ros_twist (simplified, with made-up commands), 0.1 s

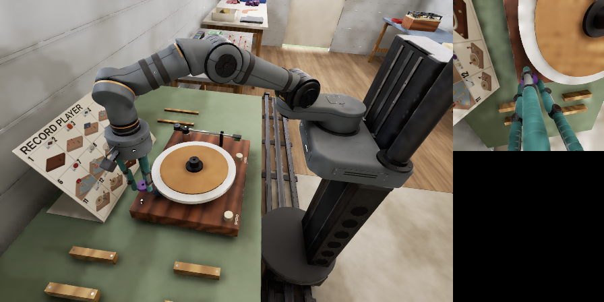R 638 270 122, -1 -1 -100, -82 -57 1, 35. Base. Camera 369 689 651, 5 -75 -66, -99 -12 6

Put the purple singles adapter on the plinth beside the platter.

twist: {linear: {x: -0.003, y: 0.005, z: -0.030}, angular: {x: 0.00, y: 0.00, z: 0.00}}
gripper: {position: 0.025}
cmd_vel: {linear: {x: 0.000, y: 0.000}, angular: {z: 0.00}}
